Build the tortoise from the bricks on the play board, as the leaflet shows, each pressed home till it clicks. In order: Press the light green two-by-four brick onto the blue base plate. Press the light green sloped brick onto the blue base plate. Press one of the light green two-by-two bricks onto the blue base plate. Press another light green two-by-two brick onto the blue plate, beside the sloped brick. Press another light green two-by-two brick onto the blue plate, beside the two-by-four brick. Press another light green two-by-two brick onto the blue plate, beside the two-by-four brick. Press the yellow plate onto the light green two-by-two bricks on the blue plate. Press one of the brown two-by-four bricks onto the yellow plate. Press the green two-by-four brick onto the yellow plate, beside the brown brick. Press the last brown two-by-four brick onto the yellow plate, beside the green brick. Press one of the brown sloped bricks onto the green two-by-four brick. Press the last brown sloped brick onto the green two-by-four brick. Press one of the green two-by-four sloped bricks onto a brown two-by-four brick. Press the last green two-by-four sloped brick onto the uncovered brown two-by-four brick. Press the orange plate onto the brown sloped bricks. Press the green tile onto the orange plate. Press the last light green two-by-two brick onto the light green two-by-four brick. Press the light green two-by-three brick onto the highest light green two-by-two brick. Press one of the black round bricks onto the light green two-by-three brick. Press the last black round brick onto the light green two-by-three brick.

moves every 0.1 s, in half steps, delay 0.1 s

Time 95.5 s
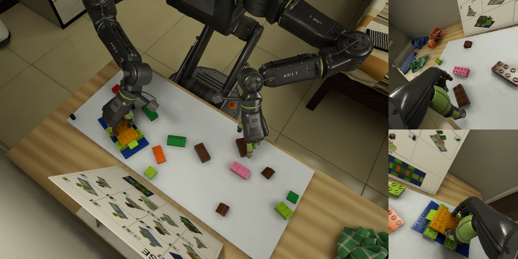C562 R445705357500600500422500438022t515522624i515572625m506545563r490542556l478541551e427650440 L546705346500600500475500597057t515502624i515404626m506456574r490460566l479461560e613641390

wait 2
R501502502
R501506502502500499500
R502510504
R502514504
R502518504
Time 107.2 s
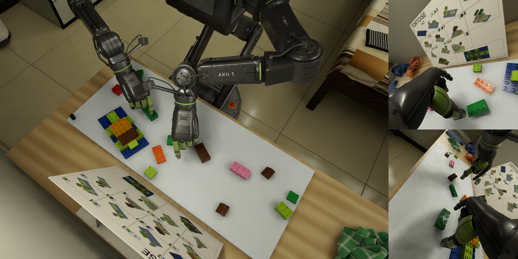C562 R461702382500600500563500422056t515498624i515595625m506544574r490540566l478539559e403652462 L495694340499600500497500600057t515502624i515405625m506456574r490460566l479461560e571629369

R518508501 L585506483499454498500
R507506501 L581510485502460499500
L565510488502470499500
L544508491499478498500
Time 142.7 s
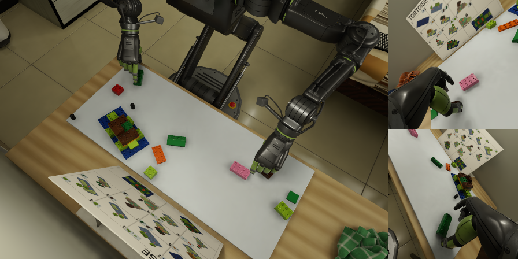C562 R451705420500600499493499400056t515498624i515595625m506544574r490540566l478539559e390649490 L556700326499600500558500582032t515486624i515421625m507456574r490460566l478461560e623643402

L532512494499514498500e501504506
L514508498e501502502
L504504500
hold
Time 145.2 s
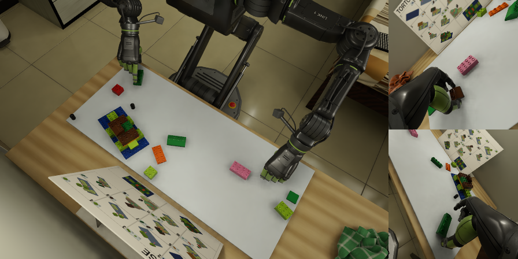C562 R451705420500600499493499400056t515498624i515595625m506544574r490540566l478539559e390649490 L566712324500600500569500573019t515477624i515432625m507456574r490460566l478461560e623644402

Lt500498500i500503499
Lt500493499i501508498m500500498r500499498l500500498
L499496503t501487497i502513496m500500497r500500497l501500497
L495482503500502500500t501486496
L486466504500508500500t501485496i502514496m500500497r500500497l501499497
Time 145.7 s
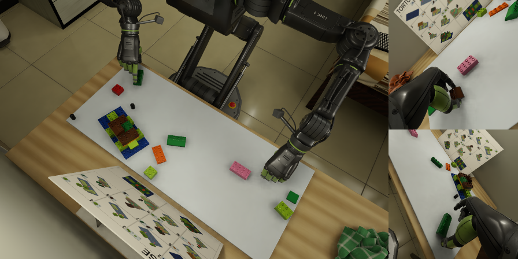C562 R451705420500600499493499400056t515498624i515595625m506544574r490540566l478539559e390649490 L567712324500600500569500573016t515476624i515434625m507456572r490460564l478461558e623644402

L466454513500520500500m500500497r500500497
L443446520500530500500t501486497m500500497l501499498
L419450526500538500500m500500497r500500497l500500498
L400458532500544500500
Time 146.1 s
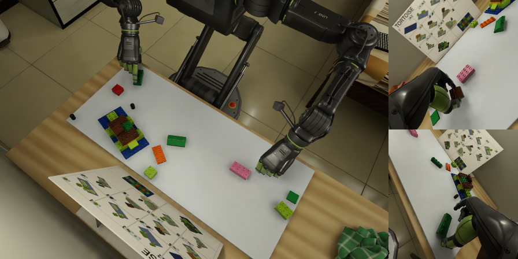C562 R451705420500600499493499400056t515498624i515595625m506544574r490540566l478539559e390649490 L560703326500600500578500563016t515475624i516434625m507456569r490460561l479460555e622643401

L391468535500544500500m500500497r500499497l500500498
L389476536500544500500
L391482535501544502500m500500497r500499498l500499498e446482445
L391484535501544502500e440480446
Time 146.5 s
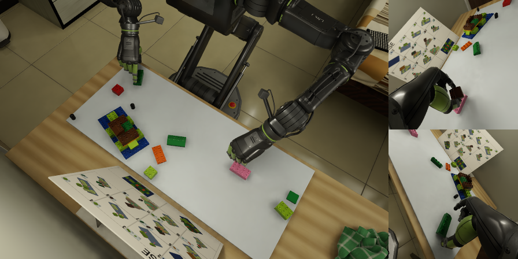C562 R451705420500600499493500400056t515498624i515595625m506544574r490540566l478539559e390649490 L537697333500600500594500534016t515476624i516434625m507456565r490459558l479460553e614641391

L389488536500544500500e430484444
L388492538500544500500m500499499r500499499l500499499e422486446
L389490536498544501500
L389492536498544501500
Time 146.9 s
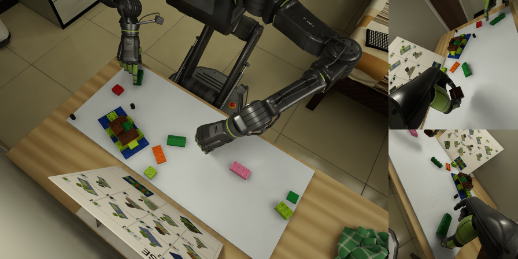C562 R451705420500600500493500400056t515498624i515595625m506544574r490540566l478539559e390649489 L512695341500600500600500501016t515476624i516434625m507456563r490459557l478459551e599637379

L390496538501544502500r499499499
L390500538501544502500e393498463
L389500536500544500500
L389500536500544500500
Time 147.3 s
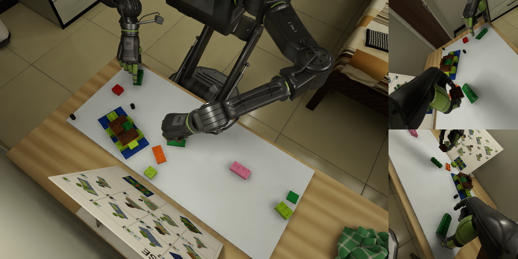C562 R451705420500600499493500400056t515498624i515595625m506544574r490540566l478539559e390649489 L491694347500600500596500472016t515476624i516434625m507455563r490458556l478458551e577637369

L390504538500544500500
L391504537498544501500
L403506533499540503500e373510512
L419506529501534502500
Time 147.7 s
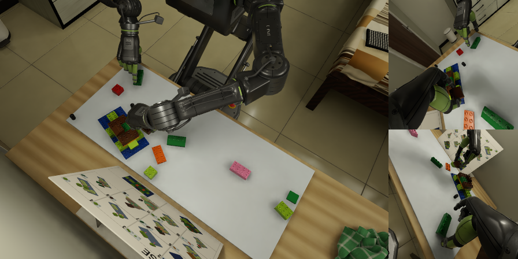C562 R451705420500600500493500400056t515498624i515595625m506544574r490540566l478539559e390649489 L463695356500600500578500438016t515476624i516434625m507455563r490458556l478458551e549640367

L441504520500524500500
L464504512498514501500
L483502506498506501500
L495502503
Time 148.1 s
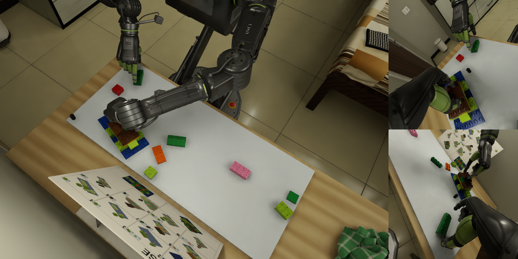C562 R450705420501600499493499400056t515498624i515595625m506544574r490540566l478539559e390649489 L450697360500600501565500424016t515476624i516434625m507455563r490458556l478458551e530642371

L499500503
hold
hold
hold
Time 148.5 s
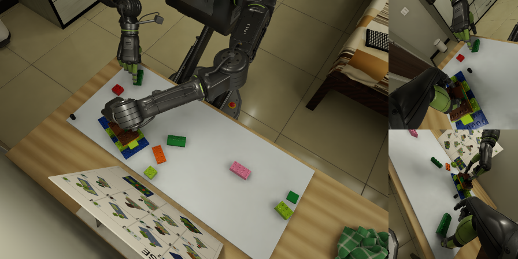C562 R451705420501600499493499400056t515498624i515595625m506544574r490540566l478539559e390649489 L448697361500600500564500423016t515476624i516434625m507455563r490458556l478458551e528642371

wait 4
L503498501
L504498500
hold
hold
hold
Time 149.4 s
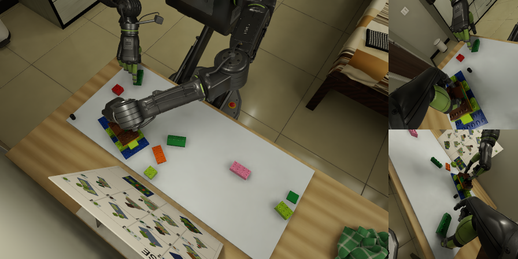C562 R451705420501600499493499400056t515498624i515595625m506544574r490540566l478539559e390649490 L449697360500600500564500423016t515476624i516434625m507455563r490458556l478458551e529642371

L499504498
L497508495500498500500
L498508496
L500506500
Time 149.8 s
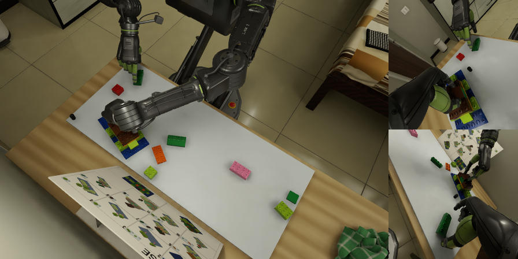C562 R451705420501600499493499400056t515498624i515595625m506544574r490540566l478539559e390649489 L448699360500600500565500424016t515476624i516434625m507455563r490458556l478458551e528643372

hold
hold
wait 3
L499502503
L497500503500502500500
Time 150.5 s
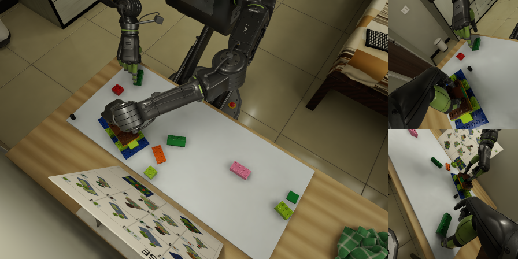C562 R451705420500600499493499400056t515498624i515595625m506544574r490540566l478539559e390649489 L448699360500600500565500424016t515476624i516434625m507455563r490458556l478458551e527643372

hold
hold
L503498503
hold
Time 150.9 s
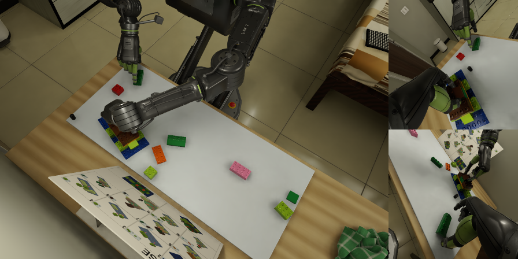C562 R451705420501600499493499400056t515498624i515595625m506544574r490540566l478539559e390649489 L447699360500600500564500424016t515476624i516435625m507455563r490458556l478458551e526644372

L503498501
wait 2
Lt503476493i503522493m500500501r500500501l500500501
L503500501t505465487i506532486
L503504501t505464486i506533485r500499500
L503508501t505464485i507534484m500500499l501500500
L503512501
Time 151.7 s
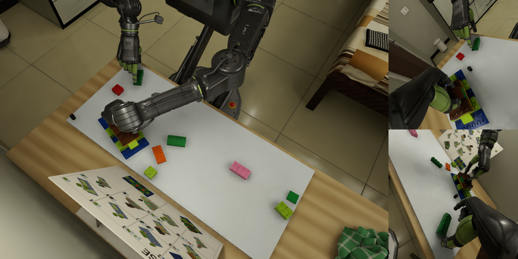C562 R451705420500600499493499400056t515498624i515595625m506544574r490540566l478539559e390649489 L448699360500600500564500423015t515475624i515435625m507455564r490457556l478458552e527644372

L503514501
L503518501
L504518498
L504520500
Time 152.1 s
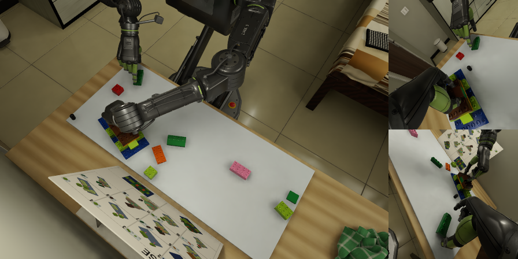C562 R451705420500600499493499400056t515498624i515595625m506544574r490540566l478539559e390649489 L448700360499600500564500423014t515474624i515435625m507455563r490457556l478458551e527644372

L504524500
Lt504465486
hold
hold
R502518499503500501500t500506500i500494500 L504510500t502482495i503519494
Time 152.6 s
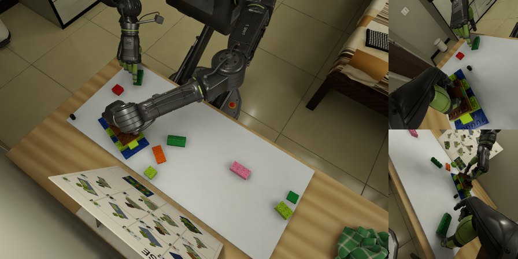C562 R451705421500600499493499400056t515498624i515595625m506544574r490540566l478539559e390649489 L448700360499600500564501424014t515474623i515435625m507455563r490457556l478458551e527645372

R502536499 L503498501t501500500i500501500
R503534501i500494500 L503498501t500502500i500498500
R503522503t500505500i500494500 L503496503t500504500i500496500
Rt500505500i500494500 L503492503t500509500i500490500m500501503r500501502l500501501
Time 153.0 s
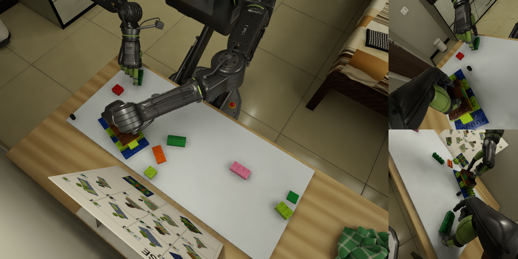C562 R451710420500600501493501400048t515503624i515590625m506544574r490540566l478539559e390652489 L448700360500600500564500423017t515476624i515433625m507455563r490457556l478458551e527644372

Rt500505500i500494500 L503484501t500523500i501476499m500501507r500500504l500502504
Rt500505500i500494500 L503472501t500524500i500475500m499501509r500501504l500501503
R500498500t500501500i500498500 L503464501t500517500l501502504e502478499
Rt501507500i501494500m500500499r500500499l501500499 L501474502i500493500m499500505r500503504l501502503e496484502
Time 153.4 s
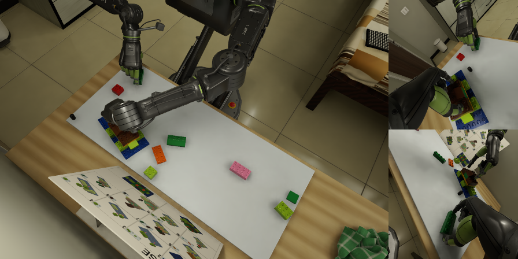C562 R451712421500600501493501400041t515508624i515584625m506544574r490540566l478539559e390653489 L448697360500600500564500423046t515495624i515412625m507457569r490458560l478460554e527643372

Rt501512500i501488500m500500497r500500497l501500497 Lm500500503r500502504l501502503e495492503
Rt501516499i501485499 Lr500501504l500500502
R503498501m500500497r500500497 L503496501r500500502
Rt501516499i501485498m500500497r500500497l501501497 L503496501r500500502l500500501
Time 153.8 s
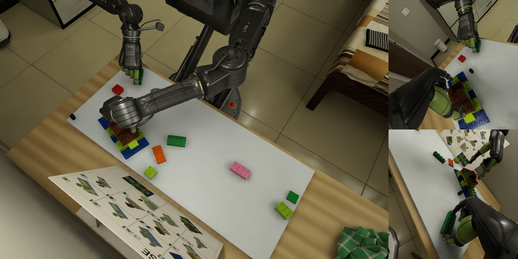C562 R451712420500600501493501400040t515509624i515583626m506544572r490540564l479539558e390653489 L448694360500600500564500424056t515502624i515405625m506457574r490460563l479462557e527640372

Rt501515499m500500497 Ll500500502
Rm500500497r500500497
R503498501m500500497r500501497l500500498
R504498500
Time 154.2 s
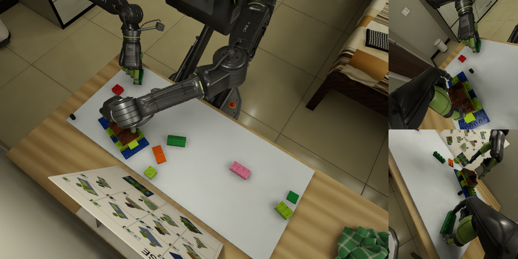C562 R451712420500600501493501400039t515509624i515582625m506544568r490540560l479540554e390653489 L448694360500600500564500424057t515502624i515405625m506457574r490460566l478461560e527640372

Rm500500497r500501497l500500498
hold
hold
R500482496500502500500m500501498r500501499l500501499 L517502499500496500500
R499466487500506500500 L535506495500492500500
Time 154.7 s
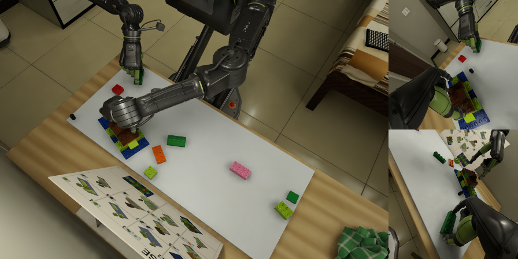C562 R451712420500600501493501400039t515509624i515582625m506544564r490541557l479540552e391653488 L448694360500600500564500424057t515502624i515405625m506457574r490460566l478461560e527640372

R495452465498518501500 L559512489500480500500
R491446442498530501500r499501499l500501499e514468445 L575516485500466500500
R486448421500538500500 L581516485500458500500
R483456405500544500500 L580514487500454500500
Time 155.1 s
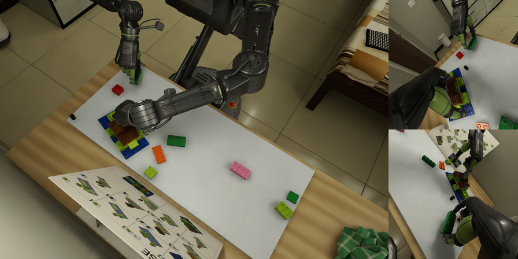C562 R449703413500600500480500402040t515509624i515582625m506545563r490542556l478541551e392648482 L459697357500600500575500434057t515502624i515405625m506457574r490460566l478461560e544641367

R479464397500544500500 L580516487500452500500e608488501
R478472395500544500500 L578516488500452500500e603484510
R477480396498544501500 L576516489500456500500e593490515
R477488398498544501500 L575520490500460500500e583496519
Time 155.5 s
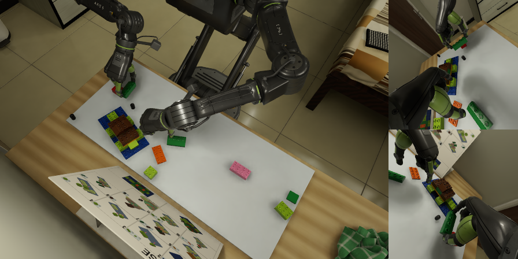C562 R445695390500600501449501414040t515509624i515582625m506545563r490542556l478542551e401644464 L476701354500600500594500465057t515502624i515405625m506457574r490460566l478461560e568638367

R477492403498540501500e564494429 L558514491500468500500
R481502416498536501500e564496438 L540514495500478500500
R485508443498526501500 L519508498
R488514468499514503500
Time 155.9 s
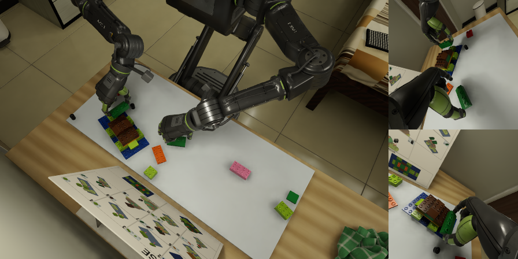C562 R441694369501600500426501433040t515509624i515582625m506545563r490542556l478542551e414643449 L489705352499600500599501489057t515502624i515405625m506457574r490460566l478461560e582637371

R492512486498506501500
R497508497498502501500
hold
L501498502500498500500
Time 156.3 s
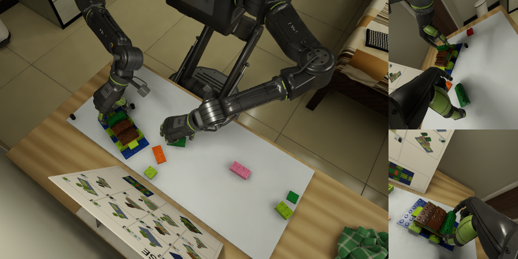C562 R439697364500600500421500438040t515509624i515582625m506545563r490542556l478542551e418645445 L490705352500600500599500489057t515502624i515405625m506457574r490460566l478461560e583637371

hold
hold
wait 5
R497496503 L497496503
hold
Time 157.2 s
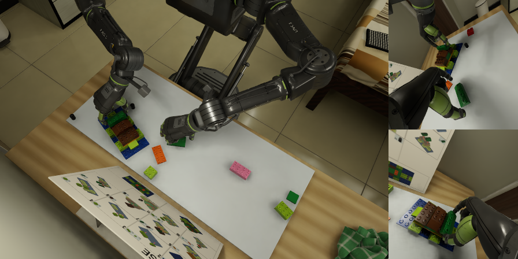C562 R439697364500600500421500438040t515509624i515582625m506545563r490542556l478542551e418645445 L490705351500600500600500490057t515502624i515405625m506457574r490460566l478461560e583637371

hold
L499498503
hold
R501498502
R505502497
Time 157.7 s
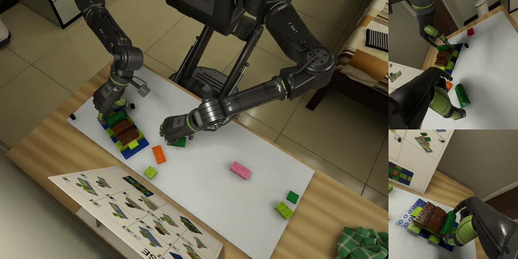C562 R439697364500600500421500438040t515509624i515582625m506545563r490542556l478542551e418645446 L490705352500600500600500490057t515502624i515405625m506457574r490460566l478461560e582637371

R507508492
R506508495500498500500t499516499r500501500
R502506499
R499502503
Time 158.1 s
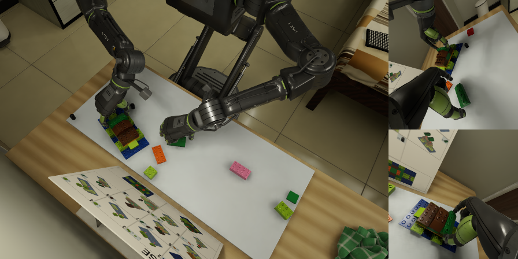C562 R440698363500600500422500438040t515509624i515582625m506545563r490543556l478542551e420646444 L490705352500600500600500490057t515502624i515405625m506457574r490460566l478461560e582637371

hold
R499502503
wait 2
Rt501525496i503476496m500500501r500500501l500500501
R499502503t502538492i504464491
R500506504t502539491
R500510504t502540491i504462490r500500499
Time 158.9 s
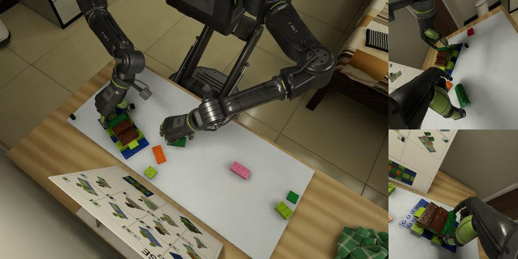C562 R440699363500600500422500438039t515510624i515582625m506545564r490543557l478542551e420646444 L490705352500600500600500490057t515502624i515405625m506457574r490460566l478461560e582637371

R500514504m500500499
R500516504
R500520504
R500524504
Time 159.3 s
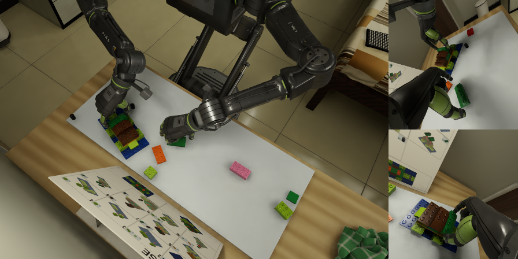C562 R440699363500600499422499438038t514510624i515582625m506545563r490543556l478542551e420647444 L490705352500600500600500490057t515502624i515405625m506457574r490460566l478461560e582637371

R500526504
R501528506
R501530506
R501534506
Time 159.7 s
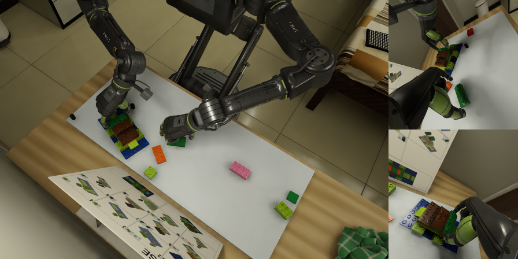C562 R440700363500600499422499438038t514510624i514582625m506545563r490543556l478542551e420647444 L490705352500600500600501490057t515502624i515405625m506457574r490460566l478461560e582637371

hold
hold
hold
R500510504t502520498i502480498 L498520501t500493500i500505500
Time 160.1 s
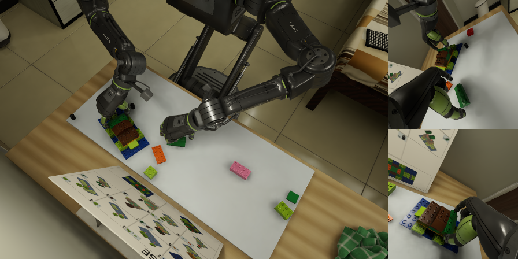C562 R440701363500600499422499438038t514510624i514582625m506545563r490543556l478542551e420648444 L490705352500600500600500490057t515502624i515405625m506457574r490460566l478461560e582637371

R499498503t501500500i500499500 L498538501
R501496502t500498500i500502500 L500536500i500505500
Rt500496500i500504500 L501520502t500494500i500505500
Rt500492500i500509500m500499503r500499502l500500501 L500506504t500494500i500505500
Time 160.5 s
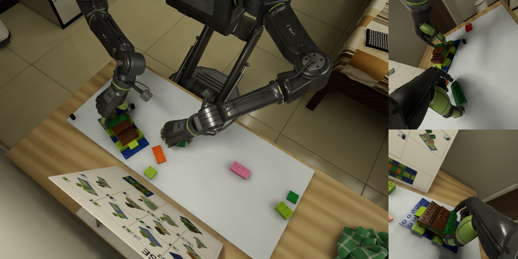C562 R440700362500600500422500438042t514508624i514584625m506545563r490543556l478542551e420647444 L490712351500600501600500490047t515495624i515410625m506457574r490460566l478461560e581640370

R500494504t501493500i501509500m500499506r500500504l501497503 Lt500494500i500505500
R499490503t501496500i501505500r500499504l501499503 Lt500495500i500505500
R499484503t501500500i501500500m500500506r500498506l501498505 Lt500500501i500501500
R499472503m500500506r500498505l501499504 Lt500495500i500505500l501499499
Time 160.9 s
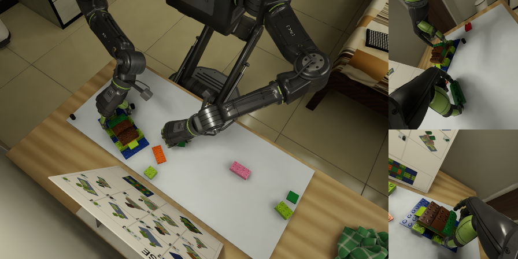C562 R440699363500600500422500438052t514501624i515593625m506544568r490542560l478540554e420647444 L490713352500600500600500490040t515490624i515414625m506457574r490460566l478461560e581640370

R499464503r500499504l500499504e501476497 Lt501489500i501511500m500500497r500500497l501499497
R499476503t500501500m500500503r500500502l500500502 Lt501484498i501515499
R499490503r500500502l500500502 Lm500500497r500500497
Li501515499m500500497r500500497l501500498
